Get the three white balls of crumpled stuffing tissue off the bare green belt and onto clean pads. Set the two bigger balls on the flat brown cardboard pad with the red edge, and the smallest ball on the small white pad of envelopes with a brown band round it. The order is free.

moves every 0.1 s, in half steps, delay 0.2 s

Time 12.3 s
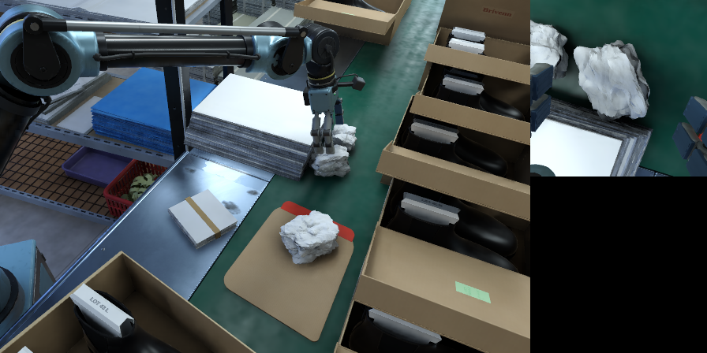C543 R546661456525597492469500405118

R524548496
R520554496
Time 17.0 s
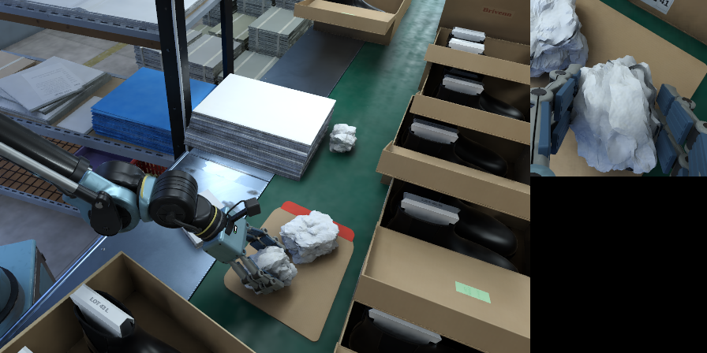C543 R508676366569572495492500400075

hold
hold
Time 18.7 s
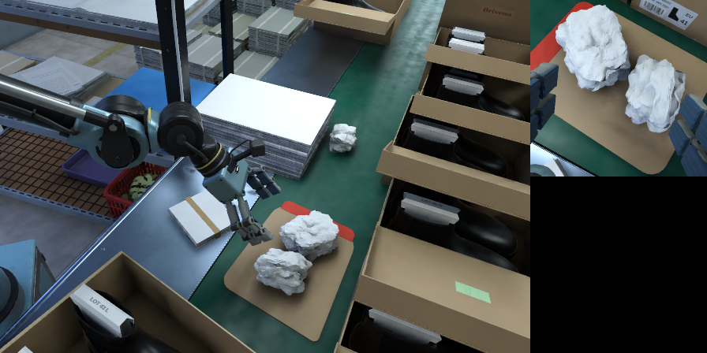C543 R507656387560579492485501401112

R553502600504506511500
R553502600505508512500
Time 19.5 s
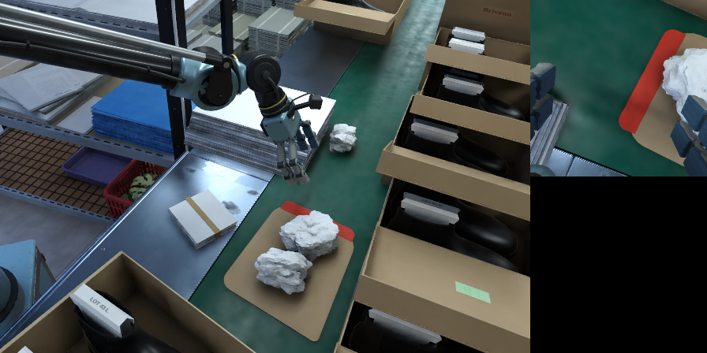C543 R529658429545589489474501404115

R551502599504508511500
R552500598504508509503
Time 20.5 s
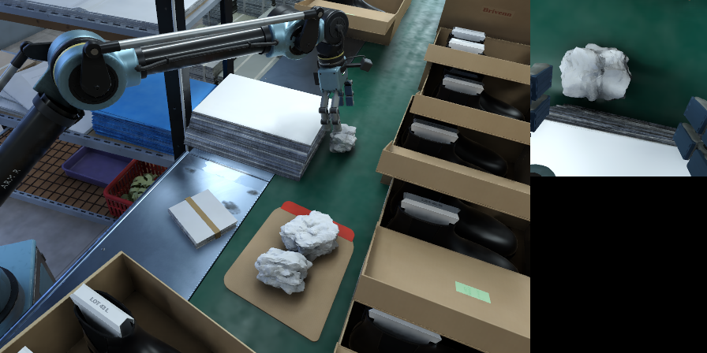C543 R555660479525596489461500408119

hold
R498496499
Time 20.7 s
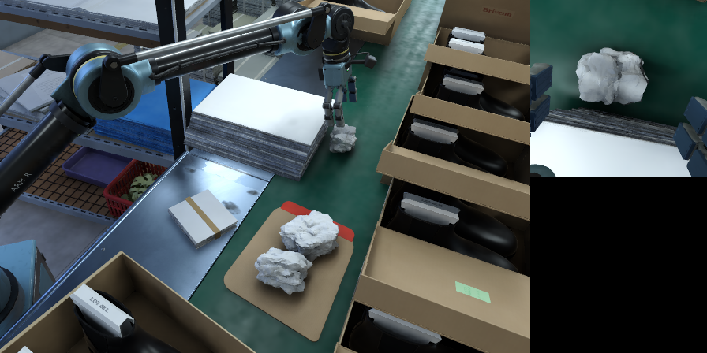C543 R558660483523597490460500408119

hold
R500498500500500500496
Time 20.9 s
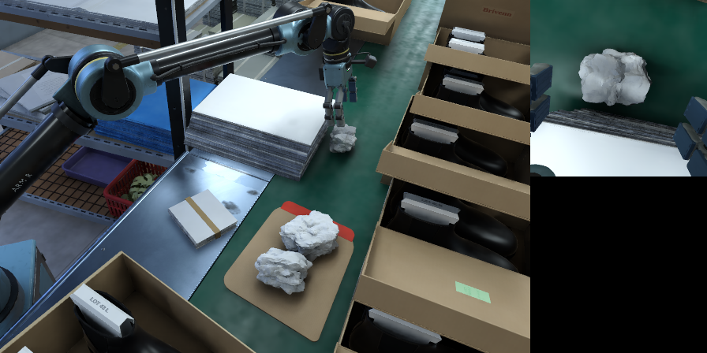C543 R558660483524597490460500408119

R504514497
R508532497500500500495
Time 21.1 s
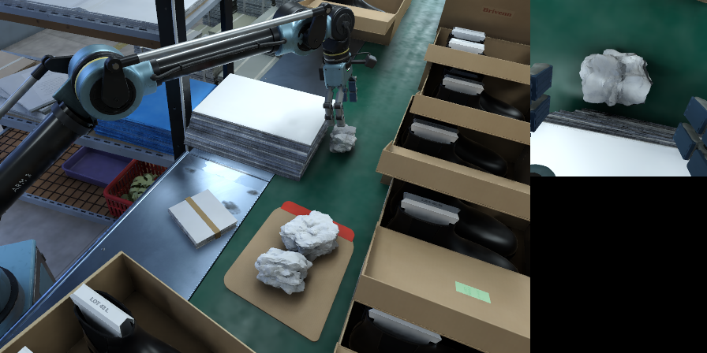C543 R558660483524597490460500408116

R512548499
R511554501
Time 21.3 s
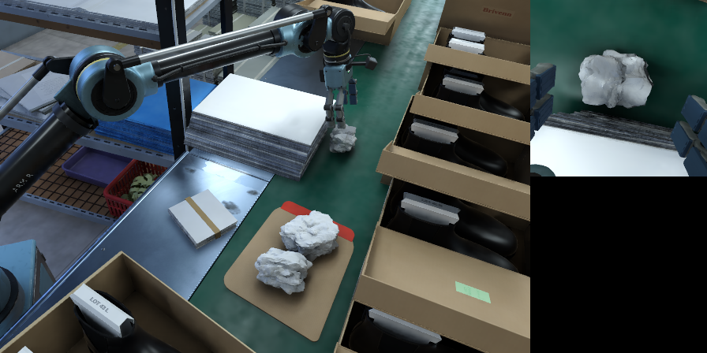C543 R559664483524597490460500408112

R508554497
R504550497
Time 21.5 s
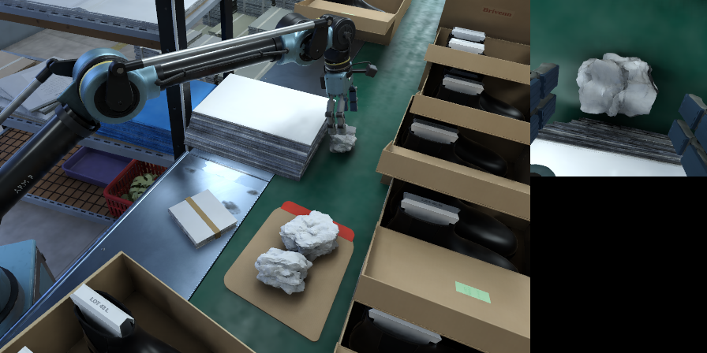C543 R560668483524597490461500408111

R504540497
R501528498
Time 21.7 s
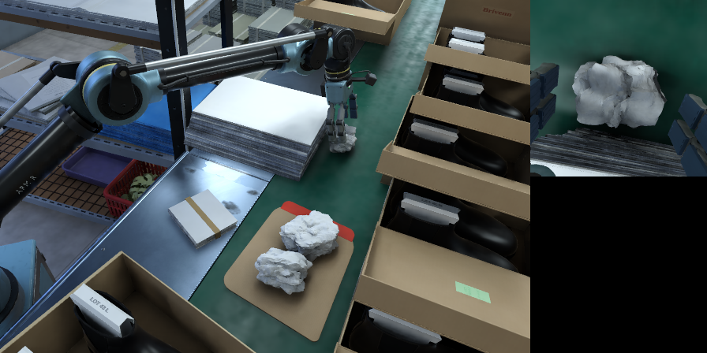C543 R561674482524597490461500408111

R501514498
hold
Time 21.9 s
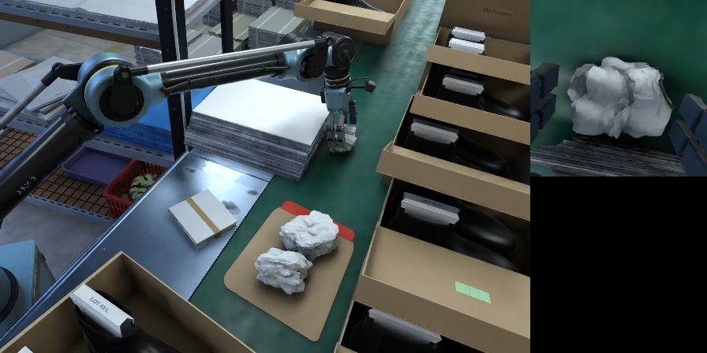C543 R561679482524597490461500408111

hold
R498496499498502499460
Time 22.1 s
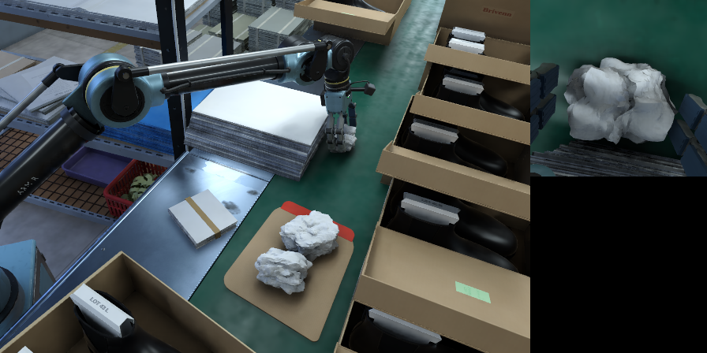C543 R561680482524597490461500408111

R498496499498502499460
R497496501500500500460
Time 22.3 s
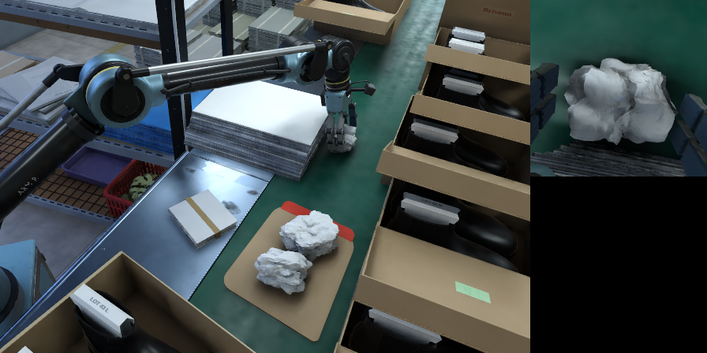C543 R561680482524597490460500408111

R498496499500500500469
hold
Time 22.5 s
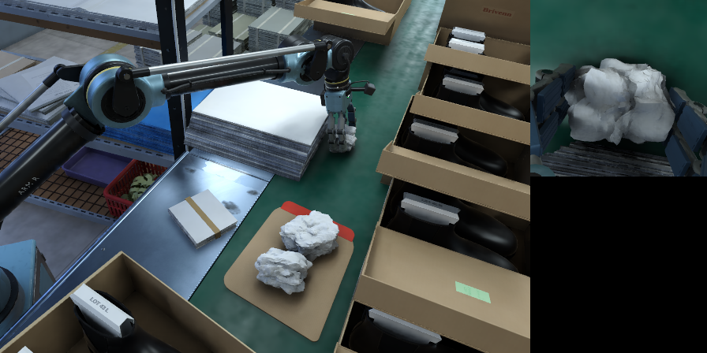C543 R561680482524597489460500408072

hold
hold
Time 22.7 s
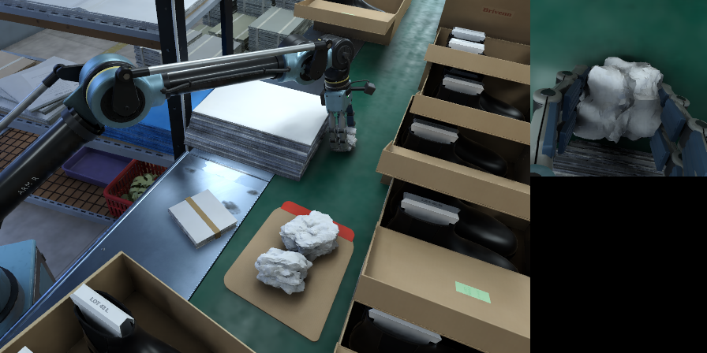C543 R561679482524597489460499409063

hold
R501476498501498498500
R502448496
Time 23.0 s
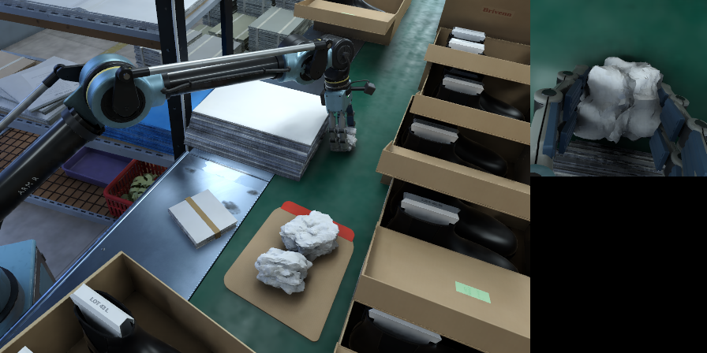C543 R561679482524597489460499409063

R503416495501498498500
R500404491500498496500
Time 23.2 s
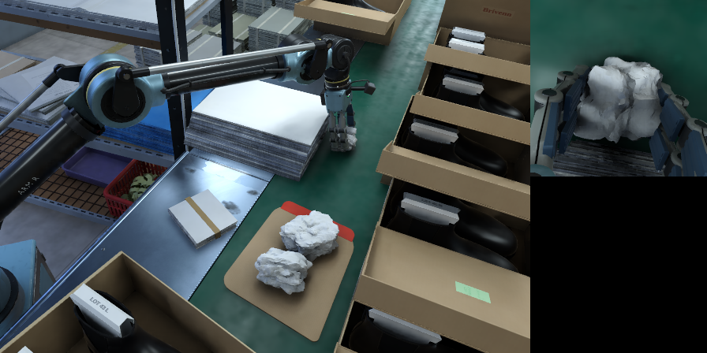C543 R561677482524596489460500408062

R480406477499496493500
R459420462500492491500
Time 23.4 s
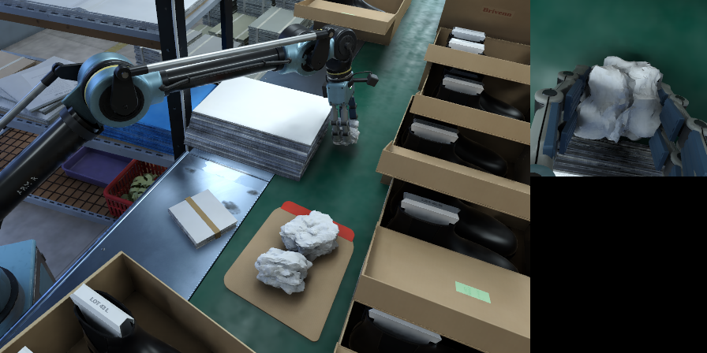C543 R562670482524596490461500408062

R442446451498492490500
R433474446498492490500
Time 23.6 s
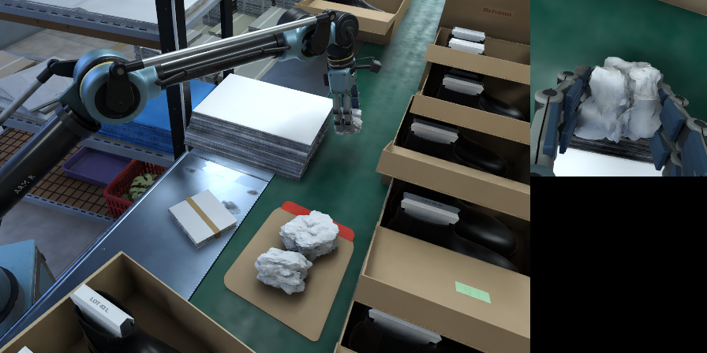C543 R561661480526596490462500408062

R425492445498492490500
R415496437498490490500
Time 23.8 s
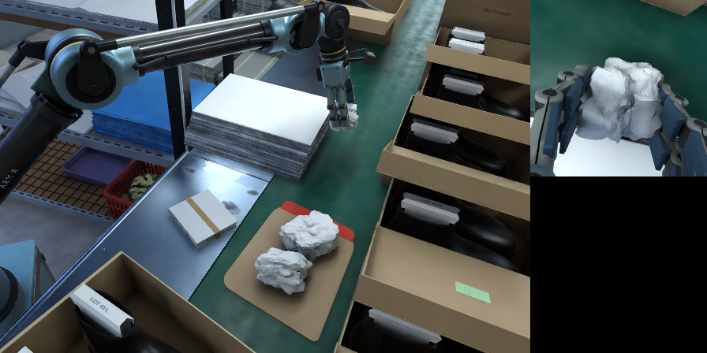C543 R553654474531595490465502406062

R408498434496490489500
R407498431496490489500
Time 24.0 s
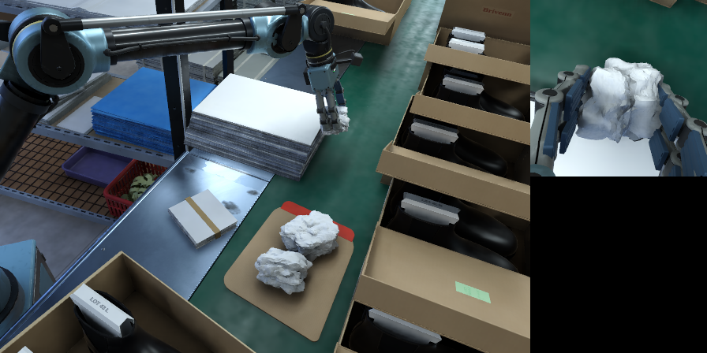C543 R546654468535593491469503405062

R409498432496490489500
R407498431496490489500
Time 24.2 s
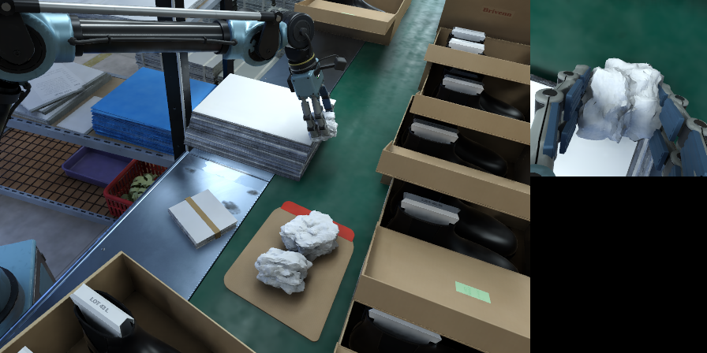C543 R536654461540591492473503404062

R406498433498492490500
R407500431498492490500
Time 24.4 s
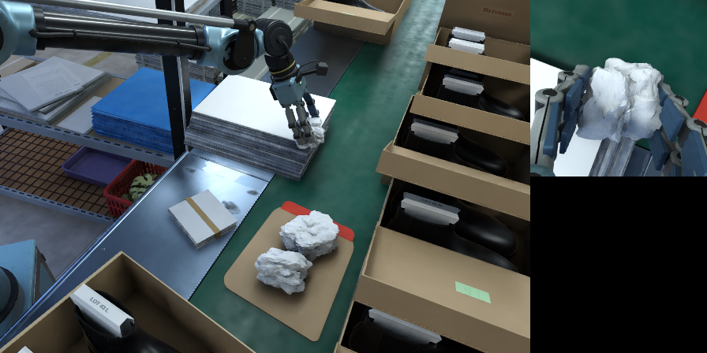C543 R527654453544589493477503403062

R409500432496490489500
R407498431496490489500
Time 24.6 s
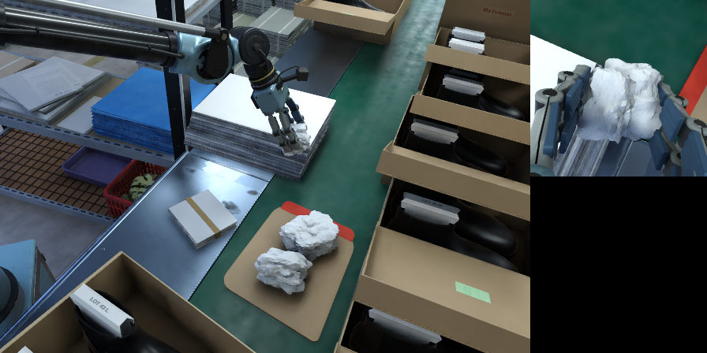C543 R517655446548587494480504402062

R406498433496490489500
R407500431497490487500
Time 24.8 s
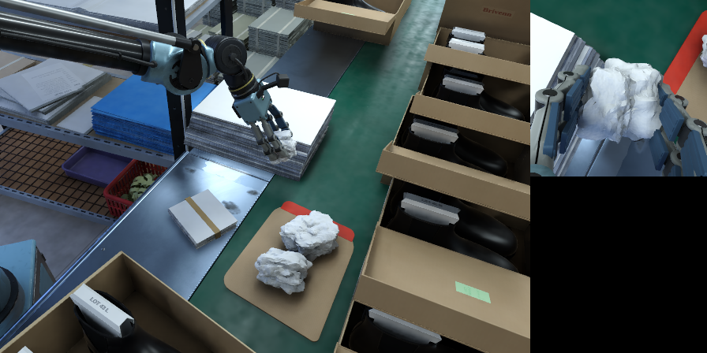C543 R510655441551586495483504402062

R409500432497490487500
R409500432498490490500
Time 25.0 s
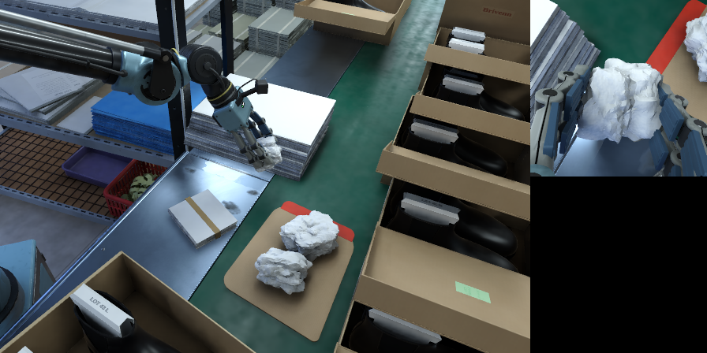C543 R498655432556583496488503401062

R409500432498490490500
R407502431497490487500
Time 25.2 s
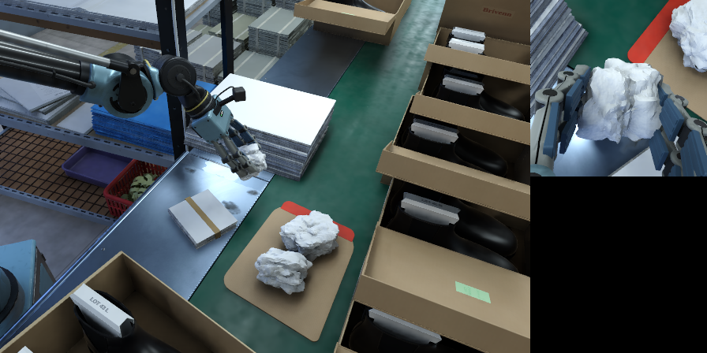C543 R491655427559581497491503400062

R410510435497490487500
R420530442497490487500
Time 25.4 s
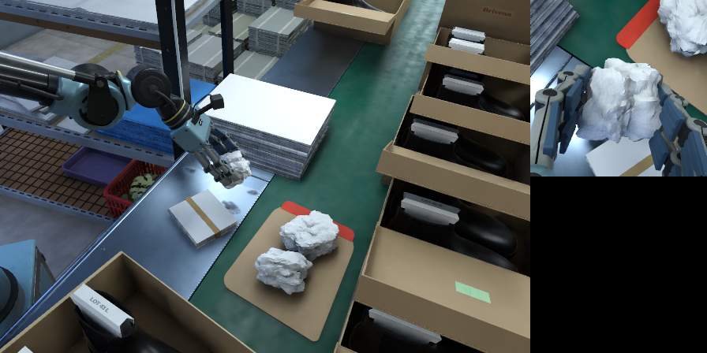C543 R482655420562578499495503400062

R440552454497490487500
R468564475497490487500
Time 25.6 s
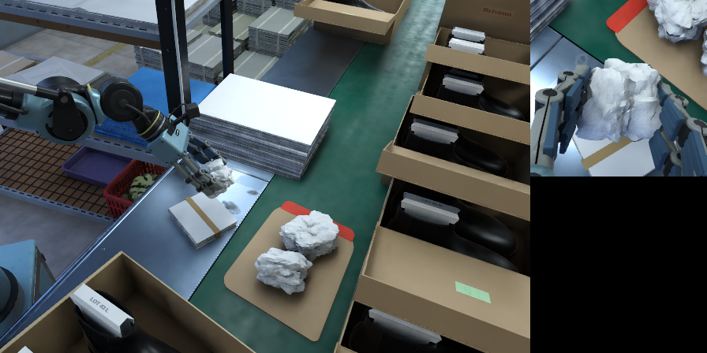C543 R473656413566575501499503400062

R488562492497494492500
R497548501
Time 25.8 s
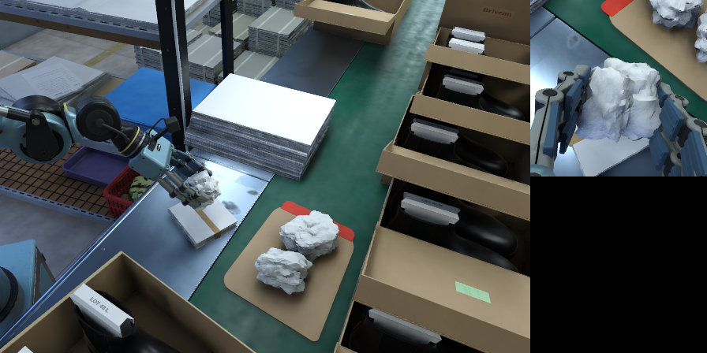C543 R466662408570572503503502400062

R497530501
R497512501
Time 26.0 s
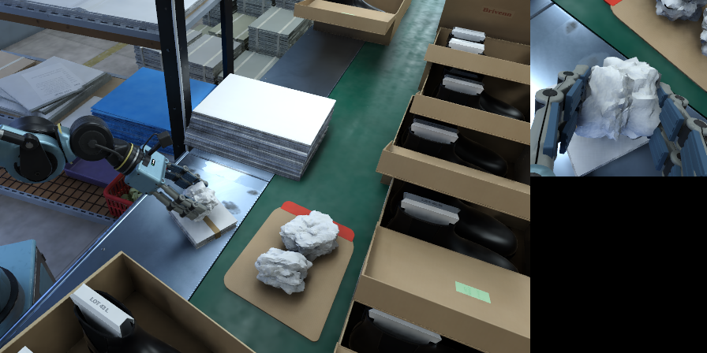C543 R465669407572569505506501400062

hold
hold
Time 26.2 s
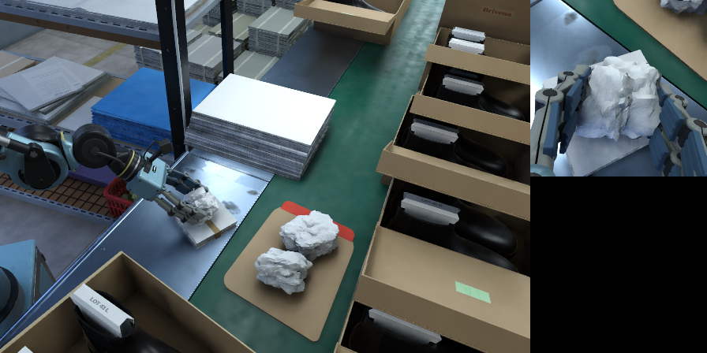C543 R465673407572569504506500400062

R498498499500498500534
hold
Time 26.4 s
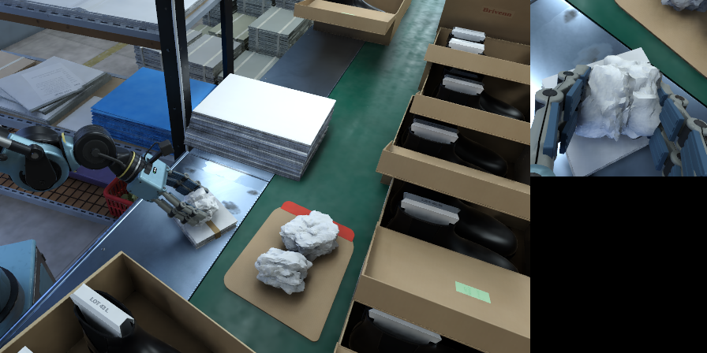C543 R465673407572569504506500400062

hold
hold
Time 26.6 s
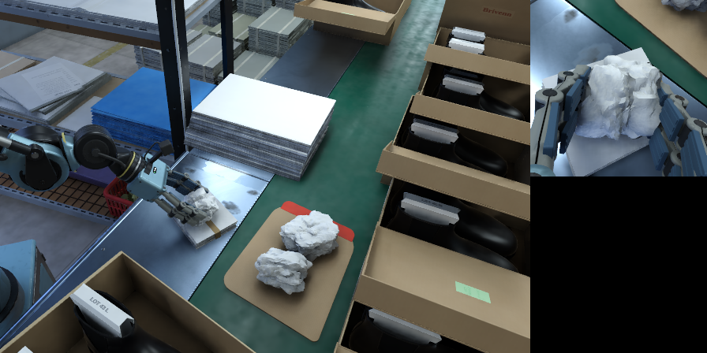C543 R465673407572569505506500400062

hold
hold
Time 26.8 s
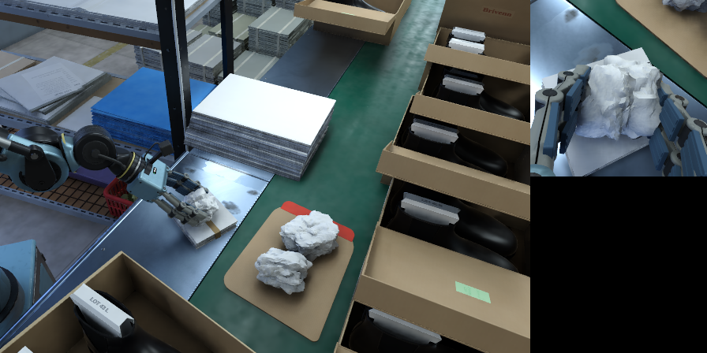C543 R465673407572569505507500400062

hold
hold
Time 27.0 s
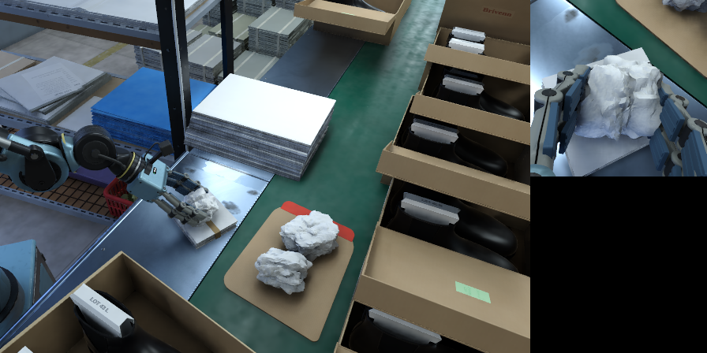C543 R465673407572569505507500400069

R498496499
R491484500
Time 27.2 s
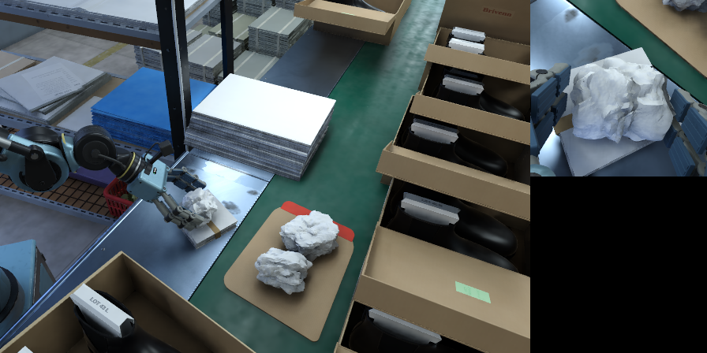C543 R465673407572569505507500400096

R480466499
R468448497
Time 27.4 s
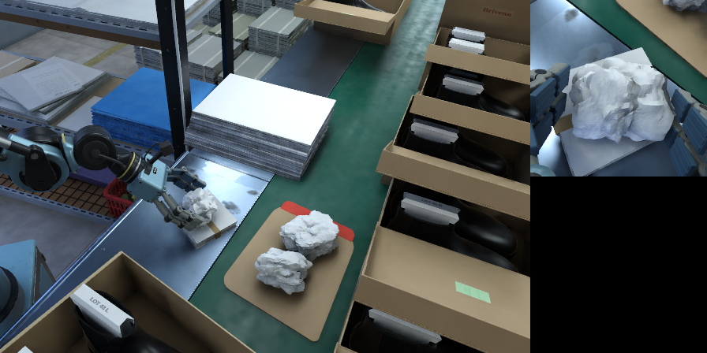C543 R465673407572569505507500400096

R462434496500500500510
R455424496
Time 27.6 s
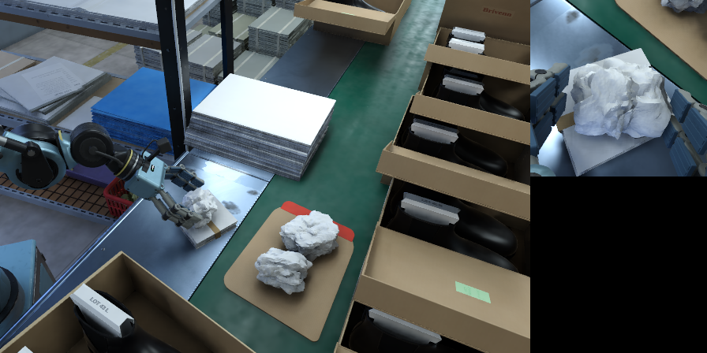C543 R462669407572570505506500400096

R453420495501500498519
R457424496
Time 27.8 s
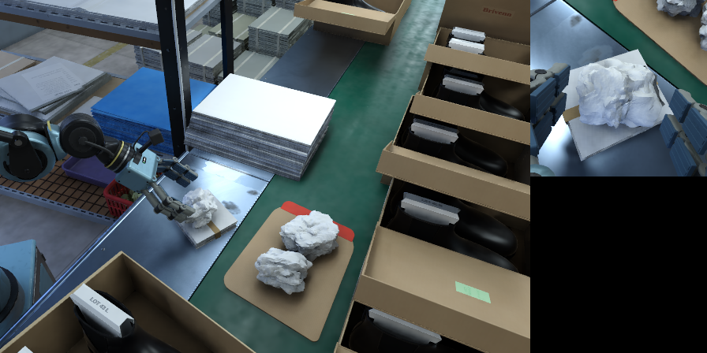C543 R458662407571570505506500400102

R461432498501500498506
R470448498
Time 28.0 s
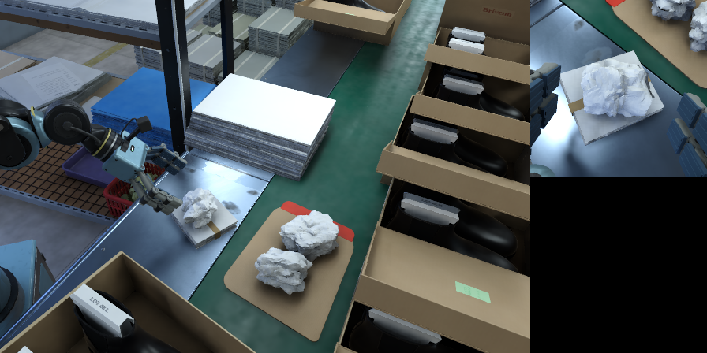C543 R455656406571570505506500400114

R479462498
R489478499
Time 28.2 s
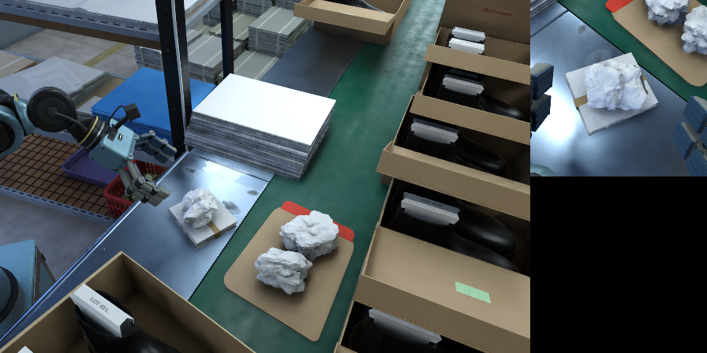C543 R451649406571570505506501400120

hold
hold
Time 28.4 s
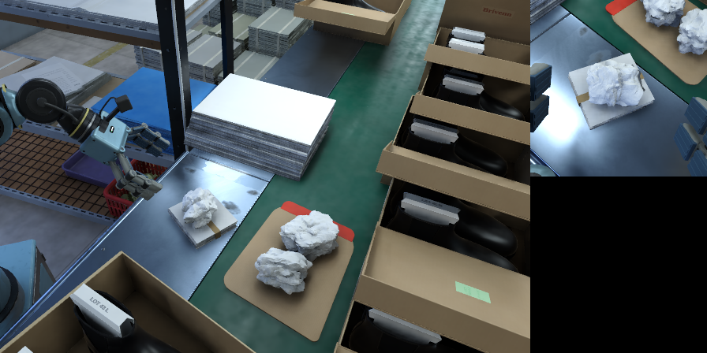C543 R448645406572570505506501400120

hold
hold
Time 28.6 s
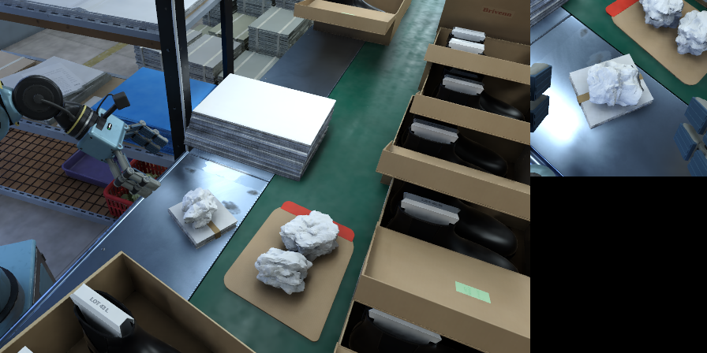C543 R448644406572569505506501400120

hold
hold
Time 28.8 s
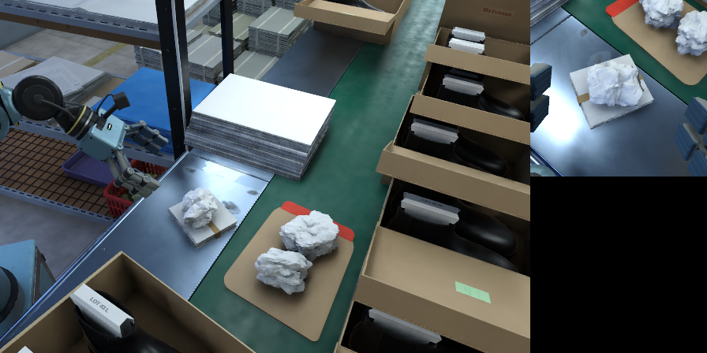C543 R448644406572569505506501400120

hold
hold
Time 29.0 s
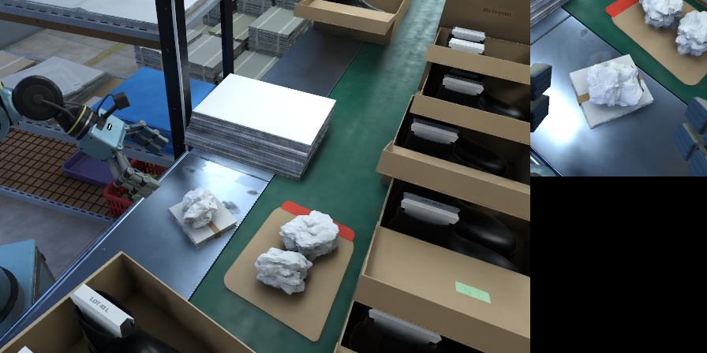C543 R448644406572569505506501400120

hold
hold
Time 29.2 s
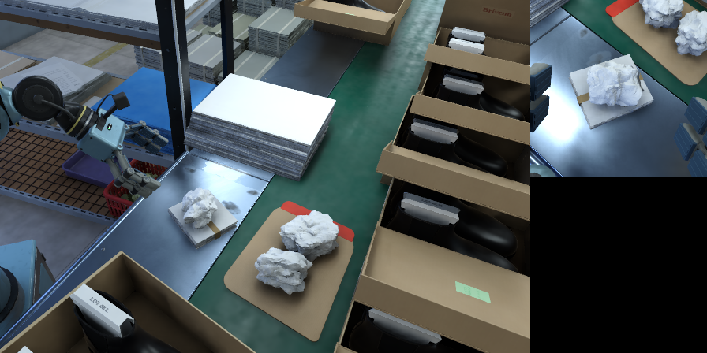C543 R448644406572569505506501400120

done
